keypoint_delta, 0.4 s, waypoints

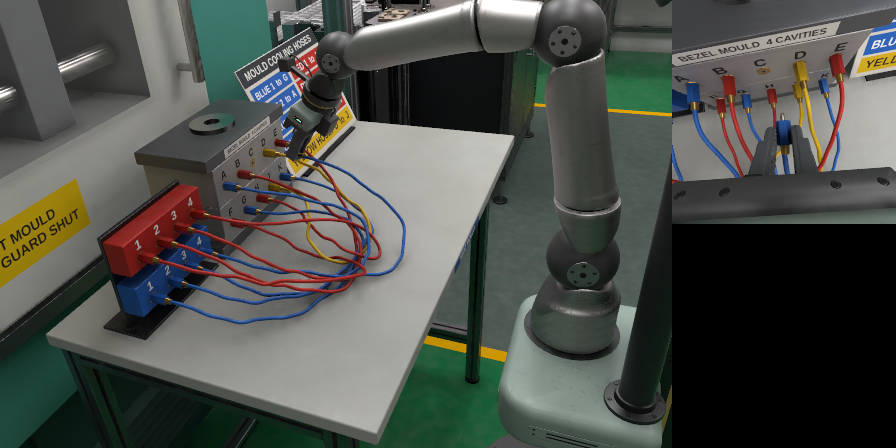R -115 492 1086, -43 87 25, 50 0 86, 16. Base. Camera 664, -4 52 85, 100 8 0

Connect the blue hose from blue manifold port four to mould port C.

R459522512503501501483501476
